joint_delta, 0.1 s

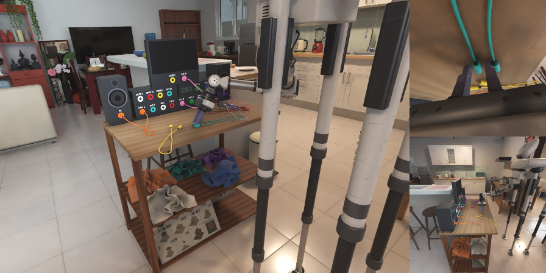R joints 71 63 -96 120 83 -73 -37, 647 79 818, 4 53 -85, -100 9 0, 26. Torso joints 659. Base. Camera -313 671 1209, 77 -51 -39, -57 -82 -5

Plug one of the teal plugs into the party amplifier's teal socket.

R499498497499496502501500
